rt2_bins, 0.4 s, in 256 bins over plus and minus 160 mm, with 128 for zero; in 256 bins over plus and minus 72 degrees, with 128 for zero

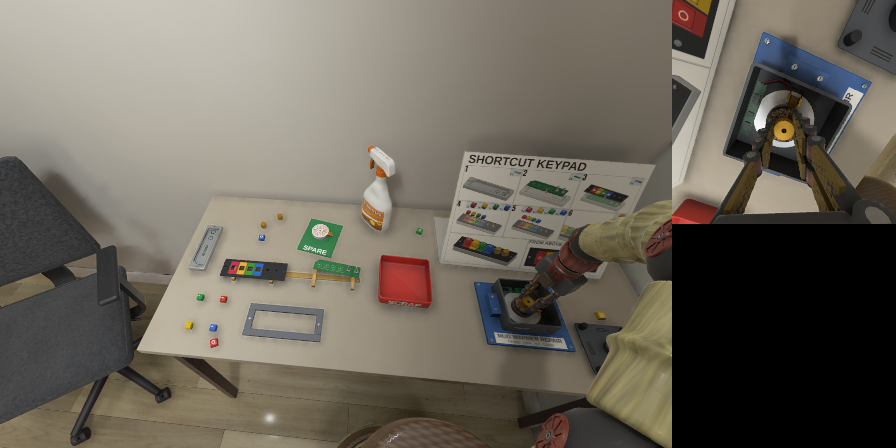R 551 -253 71, 0 0 -100, -84 -54 0, 27. Base. Camera 53 204 878, 62 14 -77, 22 -98 0

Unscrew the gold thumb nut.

0 128 128 128 128 128 127 175 128 128 128
